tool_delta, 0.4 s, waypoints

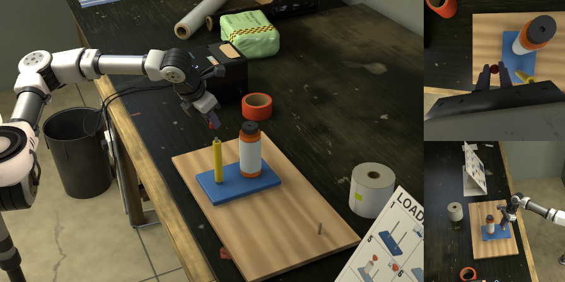R -44 812 1245, 34 90 27, 60 1 -80, 19. Camera 995, -3 57 82, 100 6 0

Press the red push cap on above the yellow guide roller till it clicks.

R491525450500500500481
